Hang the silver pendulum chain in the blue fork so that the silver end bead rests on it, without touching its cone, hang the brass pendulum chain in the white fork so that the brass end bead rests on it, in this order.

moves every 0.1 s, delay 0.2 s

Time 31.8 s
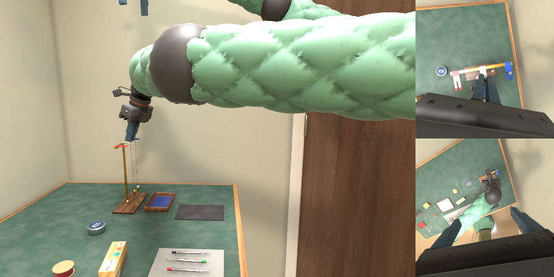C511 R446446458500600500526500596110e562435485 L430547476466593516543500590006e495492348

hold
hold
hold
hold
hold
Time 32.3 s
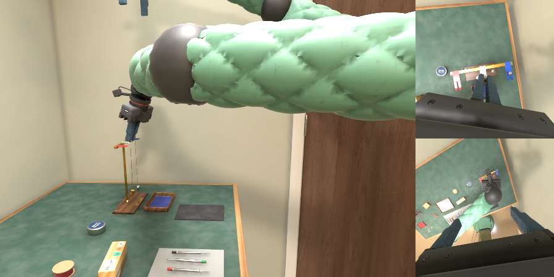C511 R446446458500600500526500596110e562435485 L430547476466593516543500590006e495492348

hold
hold
hold
L501499498500500500518
hold
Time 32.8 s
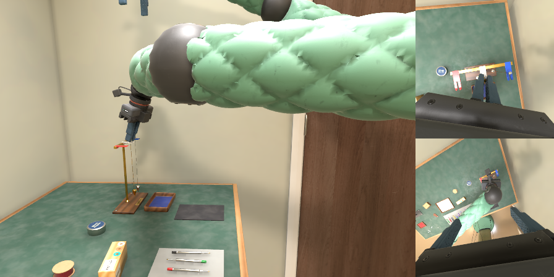C511 R446446458500600500526500596110e562435485 L430547476466593516543500590006e495492348

hold
hold
L502496499
L502493499
L504486498
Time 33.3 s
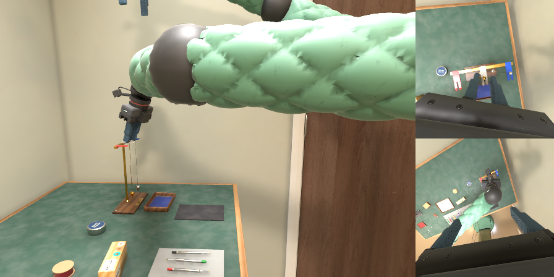C511 R446446458500600500526500596110e562435485 L430547476466593516543500590024e495492348

L511475497
L522465497e502493503
L536463496
L545468496
L545475496
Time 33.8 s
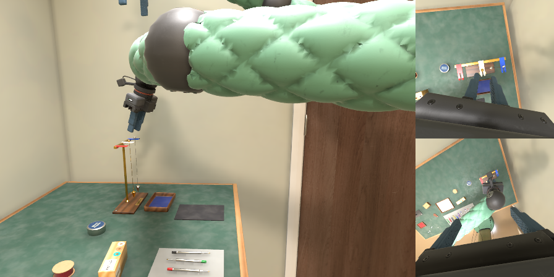C511 R446446458500600500526500596110e562435485 L436536476466593516543500590024e494488346

L539481497500499500500
L527490498
L514494498
hold
L502498498
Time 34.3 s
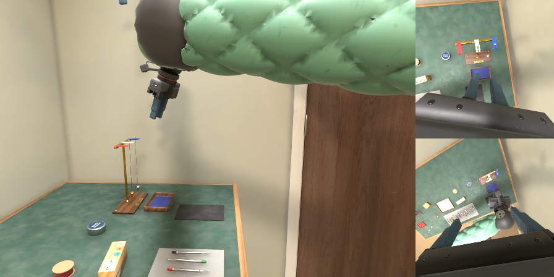C511 R446446458500600500526500596110e562435485 L454527475465592516542500591024e493480340

hold
hold
hold
hold
hold
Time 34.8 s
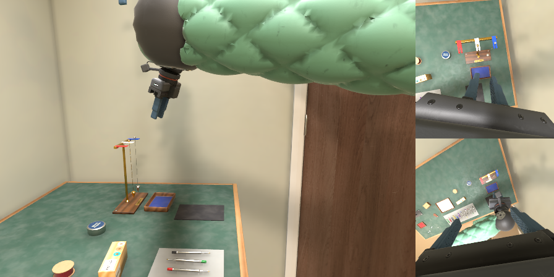C511 R446446458500600500526500596110e562435485 L455527474466593516542500591024e493480340

hold
hold
hold
hold
hold
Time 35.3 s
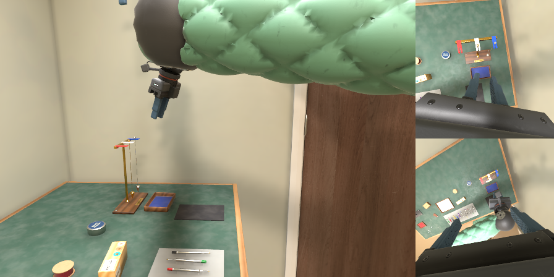C511 R446446458500600500526500596110e562435485 L455527475466593516542500591024e493480340

hold
hold
hold
hold
hold
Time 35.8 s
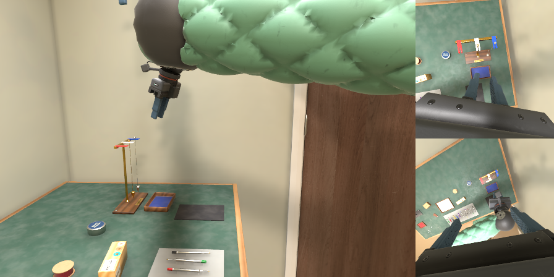C511 R446446458500600500526500596110e562435485 L455527475466593516542500591024e493480340

hold
hold
hold
hold
hold
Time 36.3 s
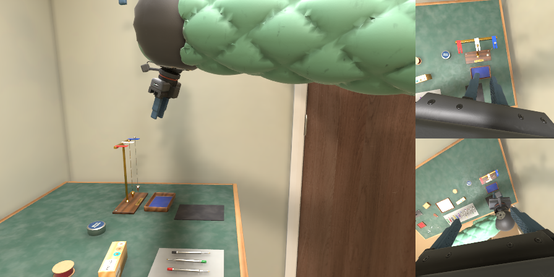C511 R446446458500600500526500596110e562435485 L455527475466593516542500591024e493480340

hold
hold
hold
hold
hold
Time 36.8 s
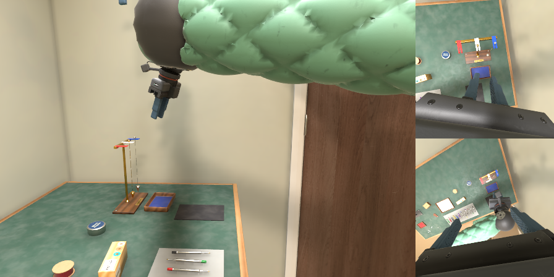C511 R446446458500600500526500596110e562435485 L455527475466593516542500591024e493480340

done
